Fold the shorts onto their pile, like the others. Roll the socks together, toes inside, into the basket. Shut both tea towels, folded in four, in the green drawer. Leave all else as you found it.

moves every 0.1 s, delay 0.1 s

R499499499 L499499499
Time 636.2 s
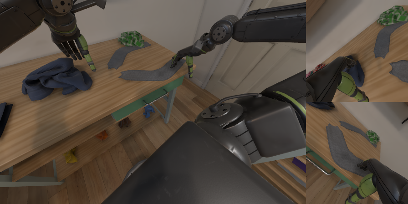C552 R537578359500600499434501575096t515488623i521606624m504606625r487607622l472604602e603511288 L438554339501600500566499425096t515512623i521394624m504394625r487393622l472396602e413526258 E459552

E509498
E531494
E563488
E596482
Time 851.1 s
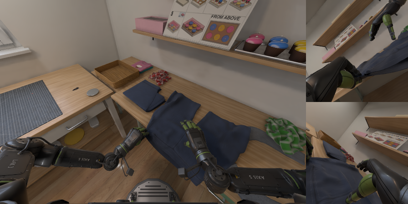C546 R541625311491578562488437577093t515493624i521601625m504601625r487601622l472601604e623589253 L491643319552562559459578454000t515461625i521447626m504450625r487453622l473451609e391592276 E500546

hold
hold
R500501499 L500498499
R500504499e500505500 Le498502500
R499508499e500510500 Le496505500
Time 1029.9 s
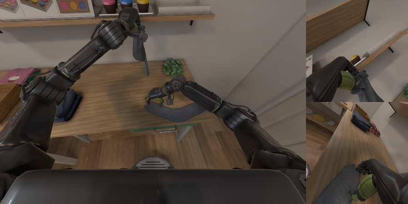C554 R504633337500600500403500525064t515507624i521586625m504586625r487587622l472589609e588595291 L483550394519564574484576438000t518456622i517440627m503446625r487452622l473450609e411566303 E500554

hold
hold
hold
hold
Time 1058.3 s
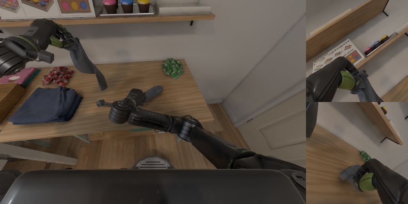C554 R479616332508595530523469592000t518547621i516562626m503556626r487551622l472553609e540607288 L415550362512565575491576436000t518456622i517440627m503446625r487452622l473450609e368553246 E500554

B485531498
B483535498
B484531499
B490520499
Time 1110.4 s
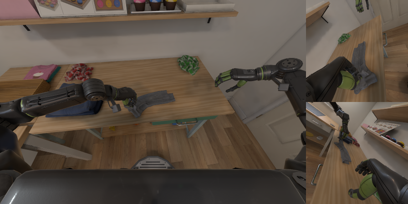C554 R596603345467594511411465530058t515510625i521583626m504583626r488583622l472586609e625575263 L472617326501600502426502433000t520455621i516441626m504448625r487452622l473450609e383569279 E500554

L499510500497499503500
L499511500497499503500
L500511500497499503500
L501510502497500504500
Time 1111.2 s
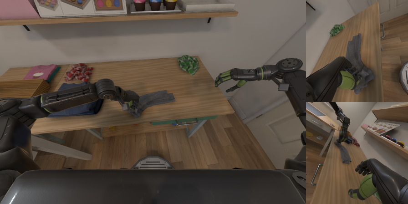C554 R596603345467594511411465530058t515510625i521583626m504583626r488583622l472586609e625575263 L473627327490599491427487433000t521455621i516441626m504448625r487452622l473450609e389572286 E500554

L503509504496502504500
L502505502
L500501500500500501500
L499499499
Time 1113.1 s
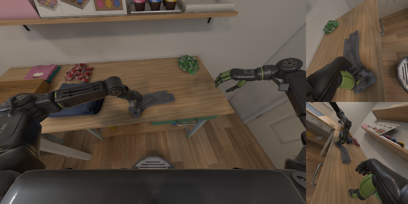C554 R596603345467594511411465530058t515510625i521583626m504583626r488583622l472586609e625575263 L475631330484598487426479436000t521455621i516441626m504448625r487452622l473450609e395574291 E500554

L501500501
hold
hold
hold
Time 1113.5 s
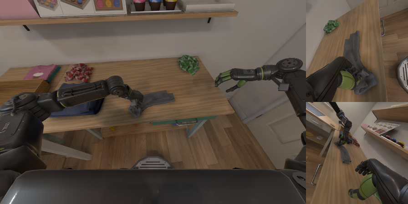C554 R596603345467594511411465530058t515510625i521583626m504583626r488583622l472586609e625575263 L476631331484598487427479435000t521455621i516441626m504448625r487452622l473450609e396574292 E500554

hold
L499498498500500499500t498481491i504520492m501504497r500497500l499497500
Lt496501499i504504497m500492500r499486501l498491501
L499498499501500499500t494523503i503487499m500481501r499477501l499477501
L499498499t492529503i500483499m500478501r500476500l500475500
L499497498501500499500t495526502i500482500m500483501r501485499l501483499
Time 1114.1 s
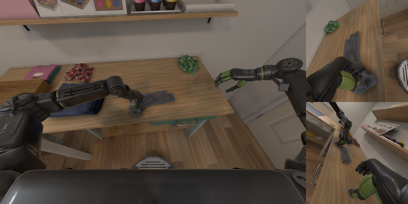C554 R596603345467594510411465530058t515510625i521583626m504583626r488583622l472586609e625575263 L476630331485598487427480435007t519461622i521438625m504439625r487438623l471438611e396574291 E500554

L499497498501500498500t498512500i500492500m500492500r501492499l501492499
Lt500503500l501497499
L499498499501500499500
L499498499501501499500
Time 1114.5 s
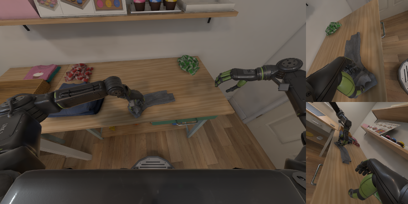C554 R596603345467594511411465530058t515510625i521583626m504583626r488583622l472586609e625575263 L476630331487598488426482435048t514485624i521422626m504422625r487422622l472421610e395574291 E500554

L499498499501501499500
L499498498501500499500
L499498498
L499498499501500499500
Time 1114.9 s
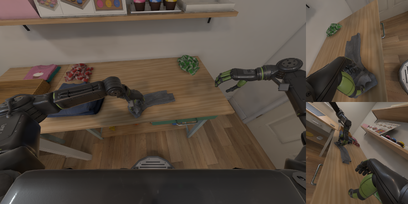C554 R596603345467594510411465530058t515510625i521583626m504583626r488583622l472586609e625575263 L476629331488599490426484435047t515484624i521422626m504422625r488422622l473420609e394574290 E500554

L499498499
L499498499501500499500
hold
hold
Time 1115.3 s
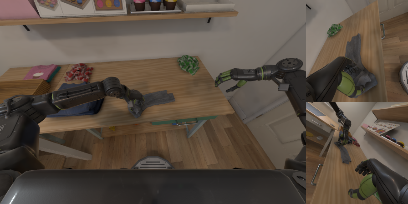C554 R596603345467594511411465530058t515510625i521583626m504583626r488583622l472586609e625575263 L477629331490599491426486435047t515484624i521422626m504422625r488422622l473420609e393574289 E500554

hold
L497492498503500497500t500506500i500494500m500493500r500493500l500493500
L495486496506500493500t500510500i500490500m500490500r500490500l500489500
L493483495507500492500m500491500
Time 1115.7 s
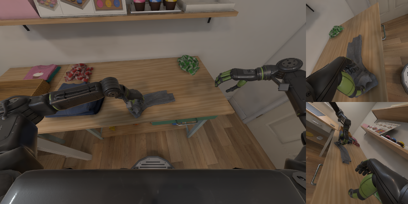C554 R596603345467594510411465530058t515510625i521583626m504583626r488583622l472586609e625575263 L476627330493600494425490434054t515488625i521419626m504418625r487418622l473415609e392574288 E500554

L493483495506500492500
L494483496506500492500
L495484497507500492500r500499500
L495484496507500492500
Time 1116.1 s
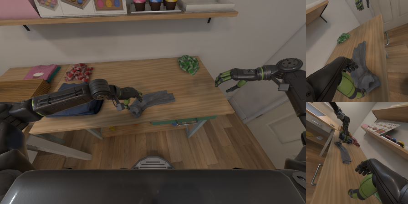C554 R596603345467594511411465530058t515510625i521583626m504583626r488583622l472586609e625575263 L474619330506600505425508434067t515494624i521412626m504412625r487412622l473409609e384572279 E500554

L495485496506500493500
L496490497504500495500
hold
hold
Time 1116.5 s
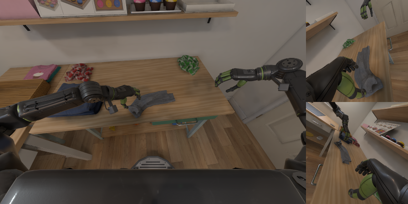C554 R596603345467594511411465530058t515510625i521583626m504583626r488583622l472586609e625575263 L473615329513598511426517435067t515495624i521412626m504412625r487411622l473409609e380571275 E500554

hold
hold
L498504498501501499500t500494500i500505500m500506500r500506500l500506501
L497509498502501498500t500488500i500511500m500512500r500512500l500513501
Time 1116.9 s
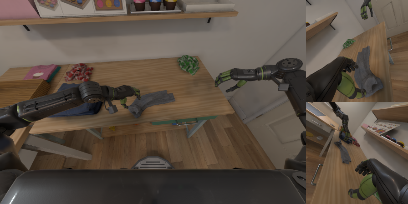C554 R596603345467594510411465530058t515510625i521583626m504583626r488583622l472586609e625575263 L473615329514598511426518435067t515494624i521412626m504412625r487412622l473410609e380571274 E500554

L496511498502501498500t500488500i500511500m500512500r500512500
L496511498503501498500t500496500i500502500m500501500r500505500l500504499e496500494
L496511498503501497500t501485498i500507499m500503499r500502500l500501500e496500493
L496510498502501497500t500498500i500503500
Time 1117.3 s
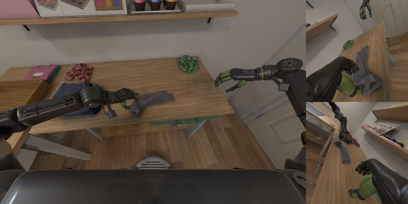C554 R596602345467594511411465530058t515510625i521583626m504583626r488583622l472586609e625575263 L472620329517597515426522437046t515483624i521422626m504422625r487423622l473421609e379572272 E500554

L496510498502501497500t501487498i500510499m500507499
L496511498502501498500t500505500i500499500m500501500
L497511498502501499500m500499501
L499511499t499508501
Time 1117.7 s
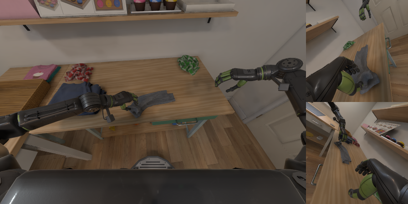C554 R596602345467594511411465530058t515510625i521583626m504583626r488583622l472586609e625575263 L471625328521596517425527439034t516476624i521428625m504426625r487424622l473422610e377573269 E500554

L500511499
L500510499
L500510499
L500511499
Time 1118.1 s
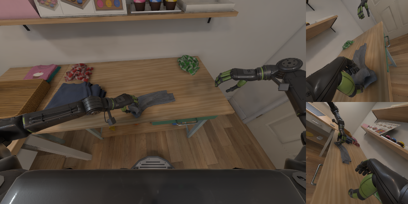C554 R596603345467594510411465530058t515510625i521583626m504583626r488583622l472586609e625575263 L471630328521596518425527439042t515482624i521425625m504425626r487424622l473422610e378575268 E500554

L500511500
L500510500
hold
L499501499
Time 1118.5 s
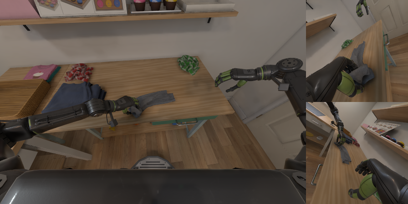C554 R596603345467594511411465530058t515510625i521583626m504583626r488583622l472586609e625575263 L471635328521596517425527439042t515482624i521425625m504425626r487424622l473422610e379578268 E500554

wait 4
L499500499
L499501499
L499501499i500499501
hold
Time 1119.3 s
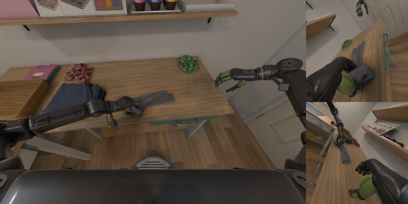C554 R596603345467594511411465530058t515510625i521583626m504583626r488583622l472586609e625575263 L471635328521596518425527439042t515482624i521425625m504425626r487424622l473422610e379578268 E500554

L500500499
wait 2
L499500499i500500499
hold
Lt501499500
Lm500500499
L500500500t500495500i500504500m500505500r500505500l500503500
L501501500
L502501501t500496500i500504500m500505500r500506500
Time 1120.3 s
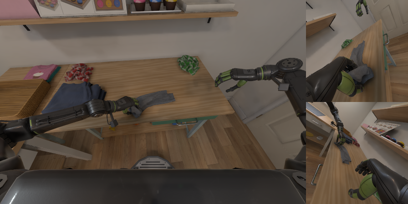C554 R596603345467594511411465530058t515510625i521583626m504583626r488583622l472586609e625575263 L471635329521596518425527439037t515479624i521427625m504427625r487427622l473424610e379578268 E500554

Lt500496500i500504500m500505500r500506500l500503500
L501501501t500496500i500504500m500505500r500506500
L502501501t500496500i500504500m500505500r500506500l499503500
L502500501t500496500i500504500m500505500r500506500l499503500
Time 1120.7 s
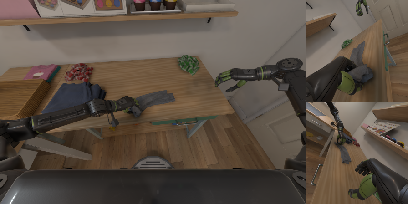C554 R596603345467594511411465530058t515510625i521583626m504583626r488583622l472586609e625575263 L472636329521596518425527439027t515475624i521431625m504433625r487434622l473427610e380579269 E500554

L502500501t500496500i500504500m500505500r500506500l500504500
L502501501t500496500i500504500m500505500r500506500l500505500
L501501501t500495500i500504500m500505500r500506500l500506500
L501501500t500495500i500504500m500505500r500506499l500506500
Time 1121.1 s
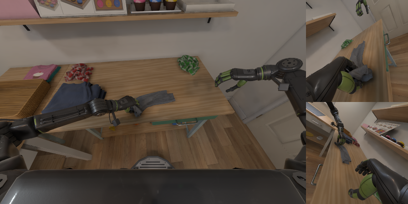C554 R596603345467594511411465530058t515510625i521583626m504583626r488583622l472586609e625575263 L473636330521596518425527439018t515471625i521436625m504439626r487441622l472432610e381580270 E500554

L501501501t500494500i500505500m500506500r500506499l500506500
L502501501t500494500i500505500m500506500r500506500l500506500
L502501501t500493499i500505500m500507499r500505500l500506499
Lt500496499i500506500m500507499r500506500l500506499
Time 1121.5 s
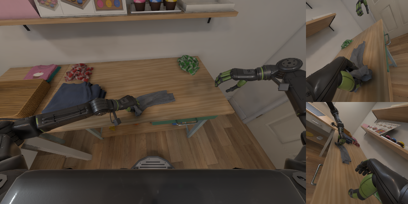C554 R596603345467594511411465530058t515510625i521583626m504583626r488583622l472586609e625575263 L474636331521596518425527439010t515468626i521441626m504445626r487449622l472441609e382580271 E500554

Li500506500m500502499l500506500
L499501499i500508499
L499501499i500509499l500505500
L499501499t501489498i500507498m501503499l500505500
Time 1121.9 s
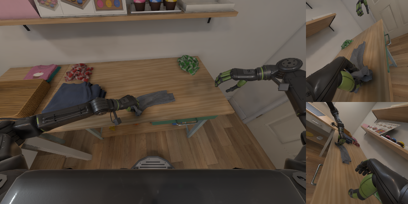C554 R596603345467594511411465530058t515510625i521583626m504583626r488583622l472586609e625575263 L474636331521596518425528439009t515469625i521444627m503446626r487452622l472447609e382580271 E500554

Lt502476492i499512495m501507497
L499501499t504464485i498518492m501510496
Lt505463482i497521490m501511495
hold
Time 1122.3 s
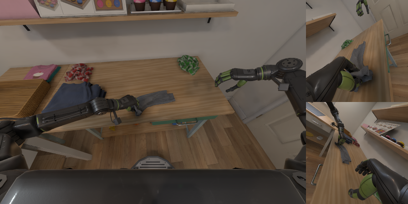C554 R596603345467594511411465530058t515510625i521583626m504583626r488583622l472586609e625575263 L474635331521596518425527439003t516465625i524446626m505447626r487452622l472451609e382580271 E500554

Li495520491
hold
L500498500498500502500t504465483m499512494
L501496500495500505500i497522490
L502495501493500507500
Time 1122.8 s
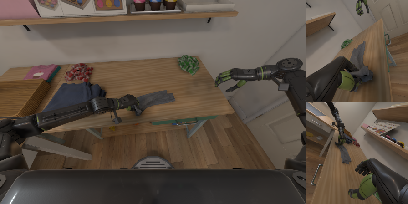C554 R596602345467594511411465530058t515510625i521583626m504583626r488583622l472586609e625575263 L475635332519597516425525439003t515464624i522445627m503447626r487452622l472451609e382580272 E500554

L503494502493501508500t505465483
L504493502493501509500
L504492501493500509500
L504493502493501508500
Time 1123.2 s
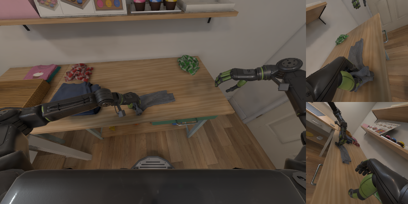C554 R596603345467594510411465530058t515510625i521583626m504583626r488583622l472586609e625575263 L476633332507600505422508438002t515464624i522446626m502448626r487452622l472451609e385577279 E500554

L504495503493502508500i497522490
L504496503494502509500
L505496503494502510500
L505497503493502510500t505464483
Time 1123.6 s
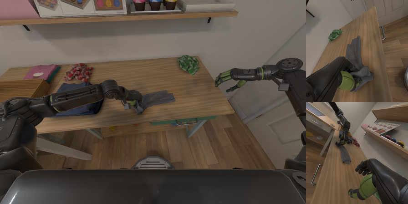C554 R596603345467594511411465530058t515510625i521583626m504583626r488583622l472586609e625575263 L477631333494600495421492439002t515464624i521446626m502448626r487452622l472451609e391575287 E500554

L505497503493502509500
L505497503493503509500
L505497503493503509500
L506499503494502510500
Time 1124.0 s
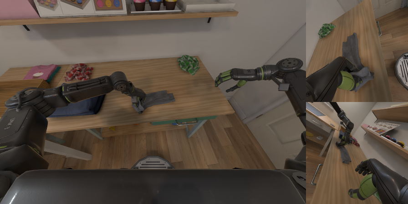C554 R596603345467594511411465530058t515510625i521583626m504583626r488583622l472586609e625575263 L479630334479597485421474445002t515464625i521446626m502448626r487452622l472451609e400572295 E500554

L506501504494503511500
L506503504493504511500
L507503504493504511500
L507503504493504512500
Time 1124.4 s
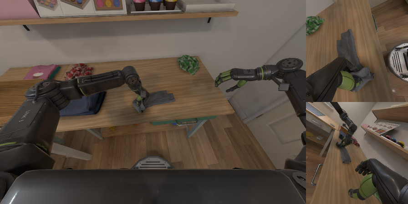C554 R596603344467594511411465530058t515510625i521583626m504583626r488583622l472586609e625575263 L481631336463590477424456452002t515464625i521446626m502448626r487452622l472451609e411570303 E500554

L506504503493503512500
L505502502495502509500
L502500501497502504500
hold
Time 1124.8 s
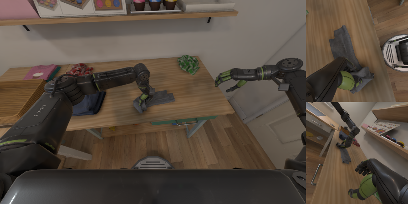C554 R596603344467594510411465530058t515510625i521583626m504583626r488583622l472586609e625575262 L484632337449581471430441460001t515464625i521446626m502448626r487453622l472451609e423569308 E500554

Lm503511495
hold
L500499499501500499500t503469486i498518492m501508496r500498500l499497500
L502499500503500497500t501489495i499501498m499494498r500489501l497488502
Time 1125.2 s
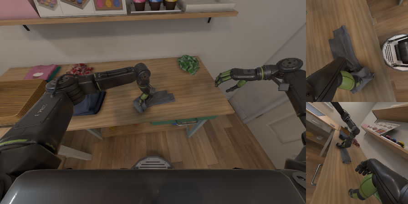C554 R596602344467594511411465530058t515510625i521583626m504583626r488583622l472586609e625575263 L484632338449581471429441460002t516464625i522446626m505448626r487452622l472451609e424569308 E500554

L503499501504500495500t499514500i499485500m499483500r499472502l498476501
L502499501503501494500t499521500i497478500m501480500r499474500l501476500
L502498501503501494500t499524500i498479498m501485499r501483499
L503498501504500494500t500513500i499488499m500489499r501493498l501491499
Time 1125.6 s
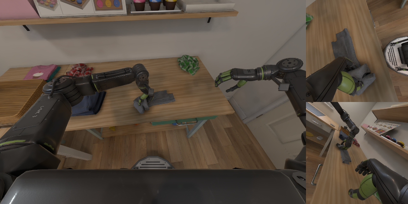C554 R596603344467594510411465530058t515510625i521583626m504583626r488583622l472586609e625575263 L485632339456586476425449458040t515482624i521426626m504427626r486424623l471424610e421570307 E500554

L503498501504500494500t500504500r501497499l501495499
L503498501503501494500t500499500e494499498
L503499501503501494500i500501500
L502500501504501493500
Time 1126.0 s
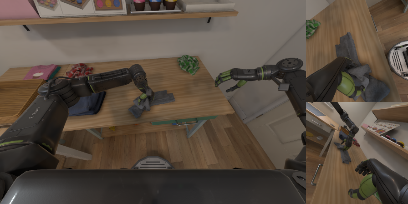C554 R596603344467594511411465530058t515510625i521583626m504583626r488583622l472586609e625575263 L487632340463591480420458456049t515485624i521421625m504421625r487421622l472420609e418570306 E500554

L502501500504501492500
L501501500504501492500
L502500501504501492500
L502500501504501492500
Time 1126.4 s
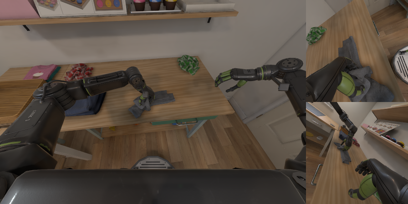C554 R596603344467594511411465530058t515510625i521583626m504583626r488583622l472586609e625575263 L489633340472595486416469456048t515485624i521422625m504421625r487421622l472420609e414572304 E500554

L502501500504501492500
L501501500504501493500
L501500500503501494500
hold
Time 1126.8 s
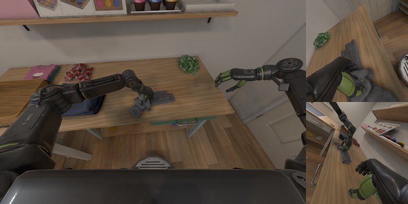C554 R596603344467594510411465530058t515510625i521583626m504583626r488583622l472586609e625575263 L491634341484598492412482456048t515485624i521422625m504421625r487421622l472420609e410575301 E500554

hold
hold
hold
L499494499502501498500t500506500i500494500m500494500r500494500l500493500
L499489499503501496500t500508500i500491500m500492500r500492500l500492500
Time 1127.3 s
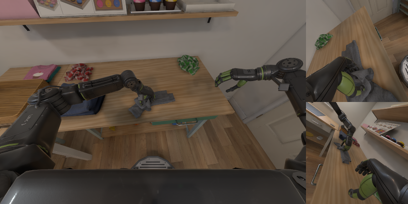C554 R596603344467594510411465530058t515510625i521583626m504583626r488583622l472586609e625575263 L491633341486599493412484456051t515486624i521421625m504420625r487420622l472417610e409575300 E500554

L499488499503500494500
L499488499502500494500l500498500
L500488499502500495500
L499488499503500495500
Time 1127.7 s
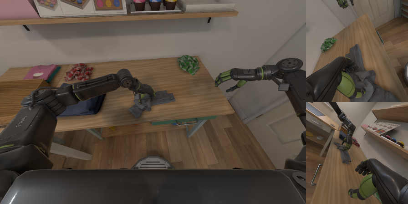C554 R596602344467594511411465530058t515510625i521583626m504583626r488583622l472586609e625575263 L491628342493600497411492456064t515493624i521413625m504414625r487414622l472411609e406575299 E500554

L494490496504500493500
L489492494504500492500
L487494493504500492500
L488494492504500491500
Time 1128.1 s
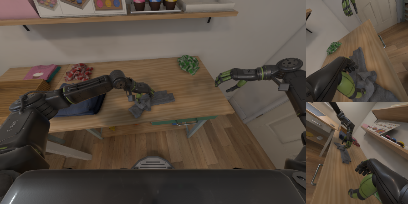C554 R596603344467594510411465530058t515510625i521583626m504583626r488583622l472586609e625575263 L489625340503600502411504456064t515493624i521413625m504414625r487413622l472411609e400575294 E500554

L488494492504501491500
L488494492504501492500
L488494493504500492500
L488494493504500492500
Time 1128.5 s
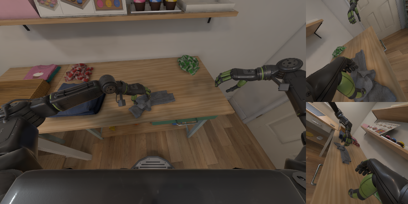C554 R596603345467594510411465530058t515510625i521583626m504583626r488583622l472586609e625575263 L485622338516598508412518457064t515493624i521413625m504414625r487413622l472411609e392577286 E500554

L492496495502500495500
hold
hold
hold
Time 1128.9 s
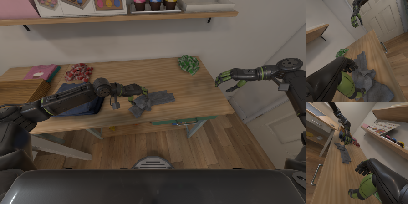C554 R596602345467594511411465530058t515510625i521583626m504583626r488583622l472586609e625575263 L482621337521597511413524457064t515493624i521413625m504414625r487413622l472411609e387577282 E500554

hold
hold
L500499498
hold
hold
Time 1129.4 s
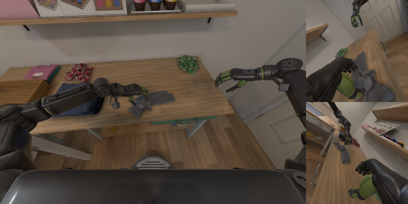C554 R596603345467594511411465530058t515510625i521583626m504583626r488583622l472586609e625575263 L483621337521597511413524457064t515493624i521413625m504414625r487413622l472411609e387577282 E500554

hold
B504498500
B514493500
B527487500
B535482501
